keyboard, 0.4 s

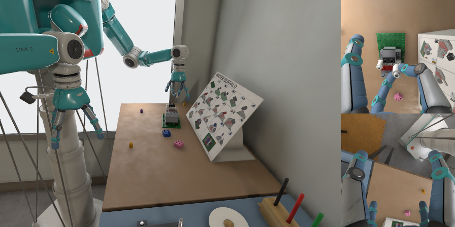R -238 275 449, 0 100 1, 27 -1 96, 126, tips 0 -73 123, 72 0 123, 0 72 123, -72 0 123. L 54 331 957, 1 100 0, 69 0 73, 8, tips 0 9 122, 78 0 121, 0 -13 122, -79 0 120. Base. Camera 478, 3 42 91, 100 -6 0

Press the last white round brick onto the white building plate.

L> d1 f25 s20 x8 ring 1 0 0
